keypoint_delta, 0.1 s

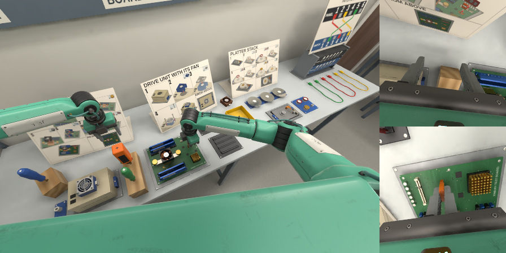R 2 681 380, 0 100 0, 42 0 -91, 8. L -370 583 368, -1 100 0, 90 1 43, 70. Base. Camera 1581, 0 81 59, 100 0 0

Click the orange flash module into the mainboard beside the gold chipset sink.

R500500500496500509504500491 L500500500500500499500499499 B500500500
